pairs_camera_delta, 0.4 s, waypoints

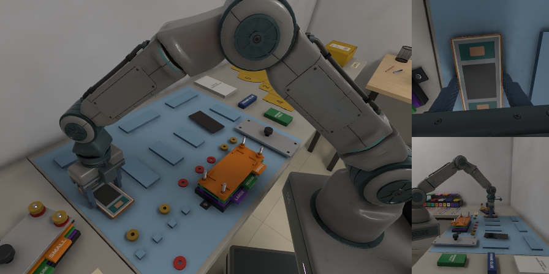R -253 140 617, -9 77 63, 57 -48 66, 65. Base. Camera 543, 9 -77 -63

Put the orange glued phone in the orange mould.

position x=+5 y=-19 z=-15 rotation rx=-0.1 ry=+0.4 rz=+0.3 grip=-6
